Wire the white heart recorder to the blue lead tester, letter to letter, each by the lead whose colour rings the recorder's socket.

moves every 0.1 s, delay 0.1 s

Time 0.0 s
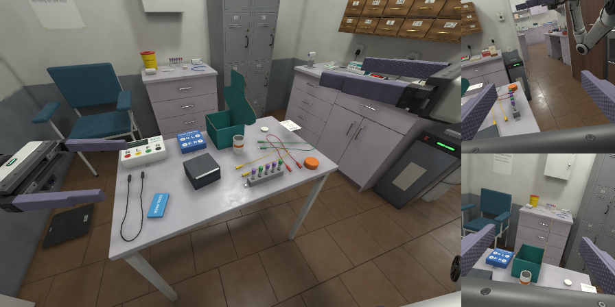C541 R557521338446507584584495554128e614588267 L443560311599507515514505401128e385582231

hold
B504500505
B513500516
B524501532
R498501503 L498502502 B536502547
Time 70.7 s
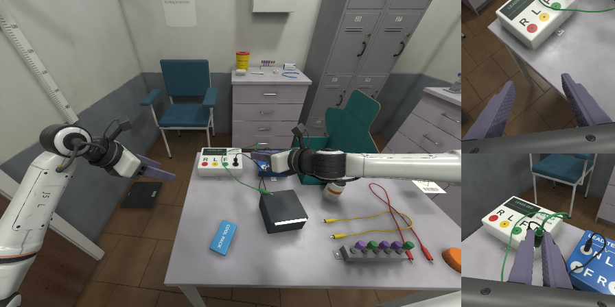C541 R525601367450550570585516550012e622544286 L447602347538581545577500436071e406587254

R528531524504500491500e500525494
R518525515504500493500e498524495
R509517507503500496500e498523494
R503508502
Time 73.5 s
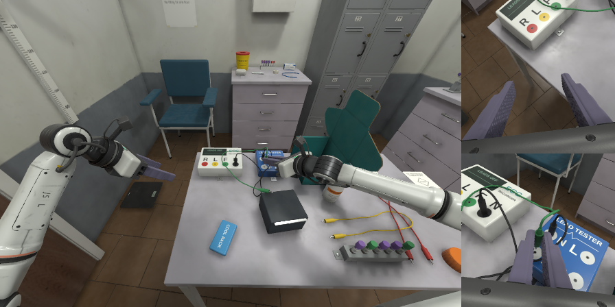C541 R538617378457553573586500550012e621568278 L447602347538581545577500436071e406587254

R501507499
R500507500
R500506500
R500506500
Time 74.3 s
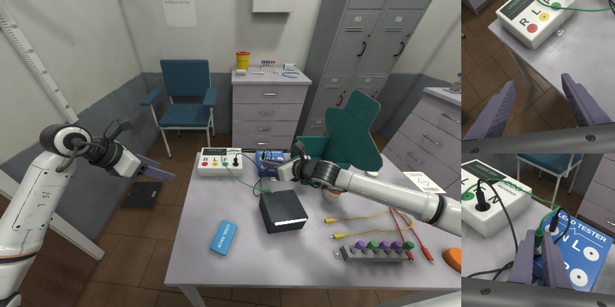C541 R538621378457552573586500551012e620570277 L447602347538581545577500436071e406587254

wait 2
R501506499
R501509500498500499500
R501512500
R501514500497501498500
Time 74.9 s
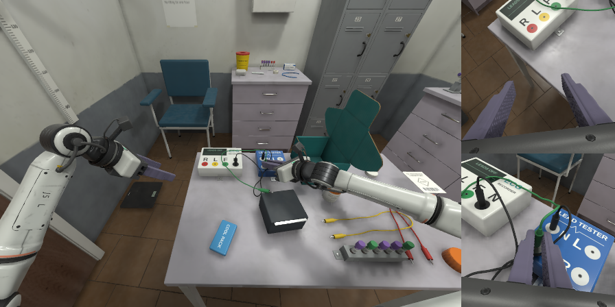C541 R538622378457553573586500551012e620571278 L447602347538581545577500436071e406587254

R501517499
R501518499497500498500
R501518499496500498500
hold
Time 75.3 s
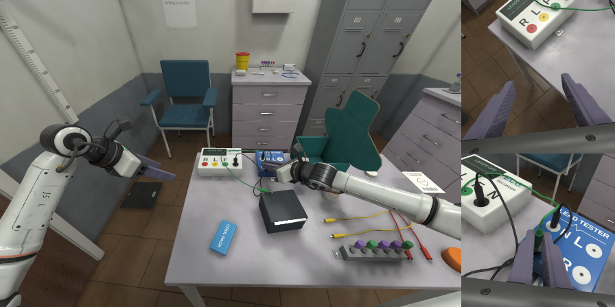C540 R538624379457553573586500551012e619572279 L447602347538581545577500436071e406587255

R502519499
hold
R501517499
R501511500497500499500
R501505500499500500500
R501501500
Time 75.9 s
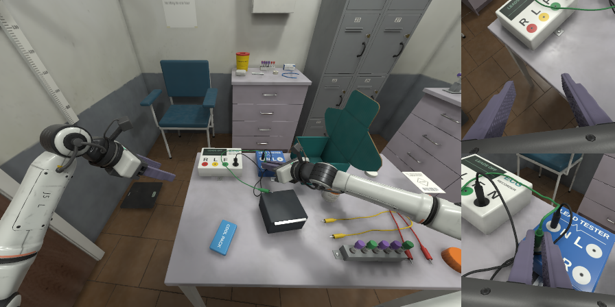C540 R538624379457553573586500551012e619572278 L447602347538581545577500436071e406587255

R501500500500501500512
R501499500
hold
hold
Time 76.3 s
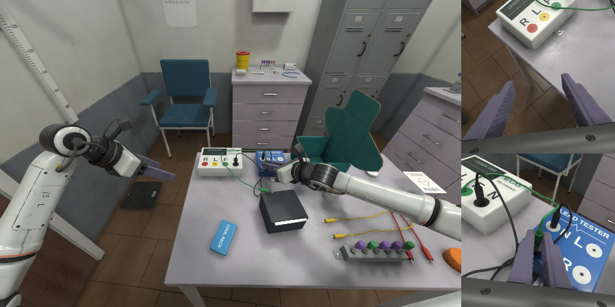C541 R538623378457553574586500550012e619572277 L447602347538581545577500436071e406587254

hold
hold
hold
hold
R502494496499499498500
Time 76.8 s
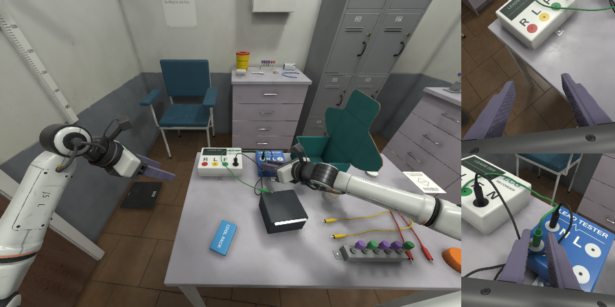C541 R538623378457553573587500550024e619572277 L447602347538581545577500436071e406587254

R504487491498499496500
R506477483496499491500
R506470475494498486500
R502472470491497479500
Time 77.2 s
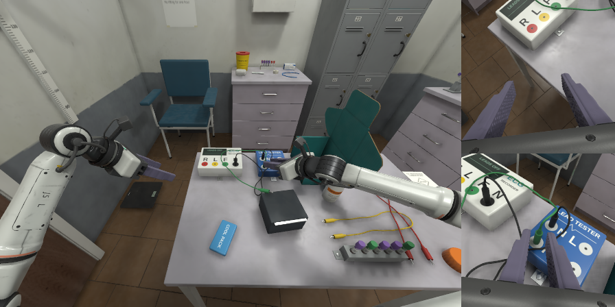C541 R540615373462560570585494552024e622566277 L447602347538581545577500436071e406587254

R497479468488495474500e487489525
R491487470486493471500
R489493475484492470500
R488498479482491471500
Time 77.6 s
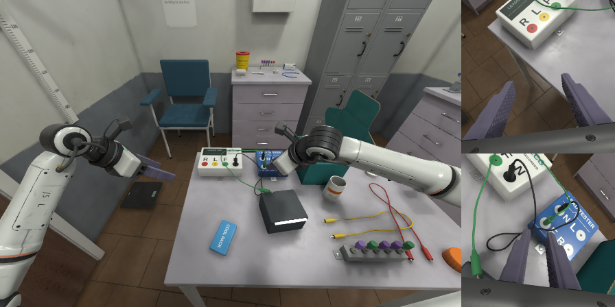C541 R538607360485582555574472562024e617561287 L447602347538581545577500436071e406587254

R489499481480490472500
R488498481478490474500e444486539
R488495480477491475500e445472535
R488492478476491477500e448466528
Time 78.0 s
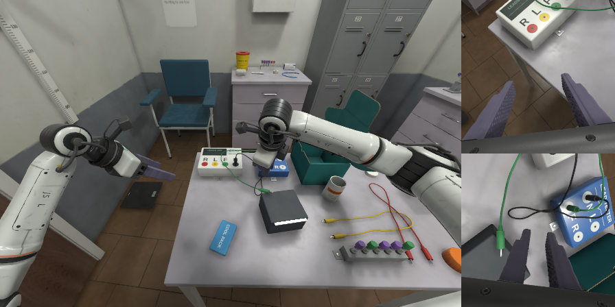C541 R533607351516595527550469581024e594559306 L447602347538581545577500436071e406587254

R488490478475491480500e448466521
R490494480475492482500e450467514
R492499483478494485500e455470508
R495503490484497490500e466483503
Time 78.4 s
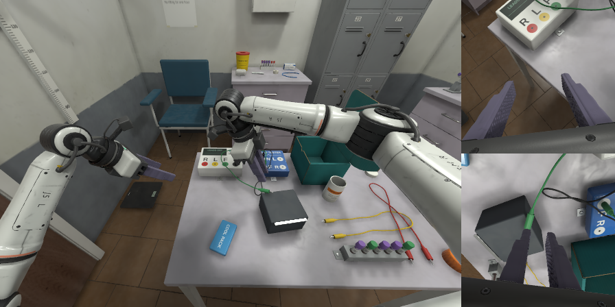C541 R529604343541591498533487594024e571544316 L447602347538581545577500436071e406587254

R498506495490499495500e479494501
R500505498496500498500
R500502500
hold
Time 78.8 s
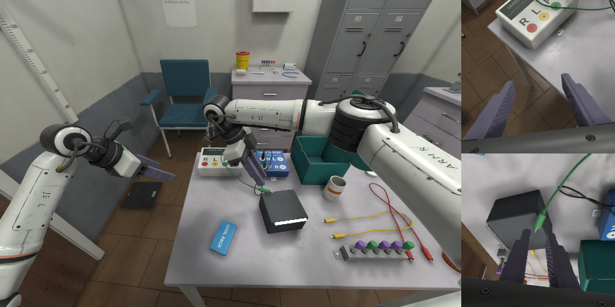C541 R528605340551585484529500596024e560539316 L447602347538581545577500436071e406587254

hold
R501503500498502498500
R501505500497505495500e484498500
R502510501496509491500e472497498
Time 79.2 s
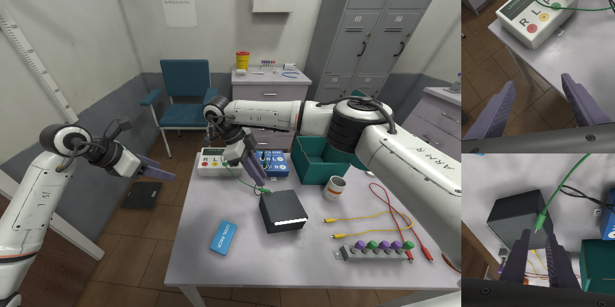C541 R528606339552583482532501595024e559540316 L447602347538581545577500436071e406587254

R504515501495512488500e463503495
R505520500496511489500e466511493
R505521499498507493500e478516495
R505517498500503496500e491511497
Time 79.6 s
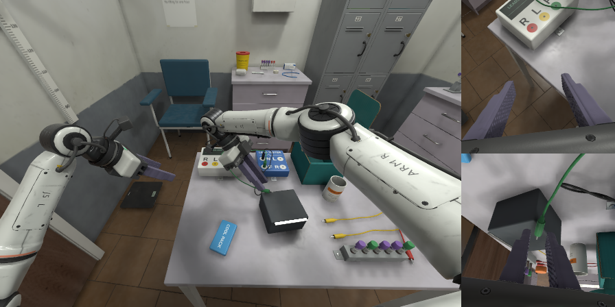C541 R530612340560574469545501589024e545541315 L447602347538581545577500436071e406587254

R504513499500501499476e497506499
R502507500e499501500
Re501499500
hold
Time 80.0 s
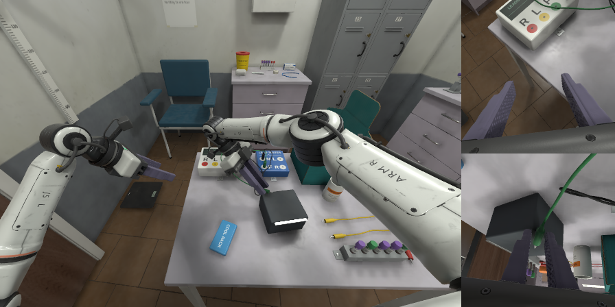C541 R531617339561571466548501588012e542545314 L448602347538581545577500436071e406587255

hold
hold
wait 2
R500497502505500500500
R498491505511500500500e511478504
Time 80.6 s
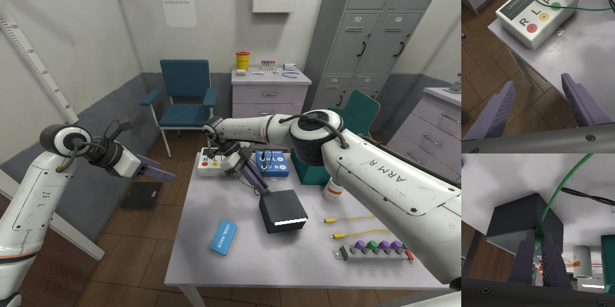C541 R531617339561571466548501588012e542545314 L447602347538581545577500436071e406587255

R494483509518502501500e514467503
R489480513525504503500
R483484519531506505500
R479490523533508506500
